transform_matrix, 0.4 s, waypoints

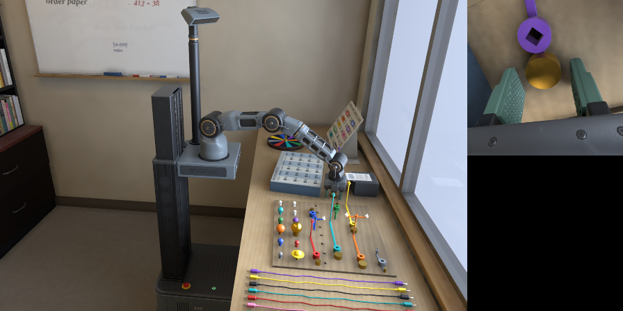R 652 -128 18, 4 20 -98, 98 -18 0, 51. Base. Camera 348 -1718 896, -10 91 -40, 99 11 1
matrix: 0.174 0.984 0.036 0.652 0.964 -0.178 0.197 -0.128 0.200 0.001 -0.980 0.018; gripper: 0.051
base: 0.000 0.000 0.000

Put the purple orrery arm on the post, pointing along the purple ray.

matrix: 0.175 0.984 0.037 0.652 0.964 -0.178 0.197 -0.128 0.200 0.001 -0.980 0.018; gripper: 0.009
